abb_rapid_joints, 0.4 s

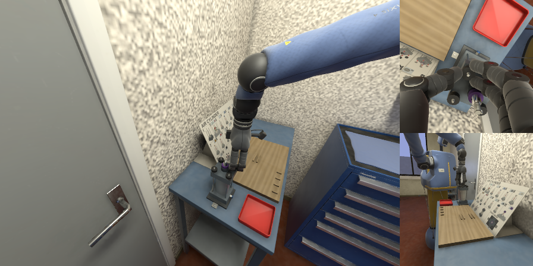R joints 129 24 -116 126 -63 24 7, 579 -44 195, 0 0 -100, -100 -5 0, 11, tips 0 -18 176, 15 14 178, -15 17 178. Torso joints 634. Base. Camera 143 12 619, 81 17 -55, 20 -98 0
MoveAbsJ [129.5,24.3,-115.7,126.4,-62.9,23.7,7.0], vmax, fine, tool0;
g_MoveTo 10.9;
Set_thumb [0.0,-17.8,175.7];
Set_index [15.2,14.3,177.8];
Set_middle [-15.2,17.0,178.0];
Set_torso [634.4];
Set_base [0.0,0.0,0.0];

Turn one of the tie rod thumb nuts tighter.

MoveAbsJ [129.4,24.2,-115.5,126.3,-62.8,23.5,7.7], vmax, fine, tool0;
g_MoveTo 24.4;
Set_thumb [0.0,-25.4,176.0];
Set_index [15.2,23.7,178.0];
Set_middle [-15.2,24.8,178.2];
Set_base [0.0,-0.1,0.0];
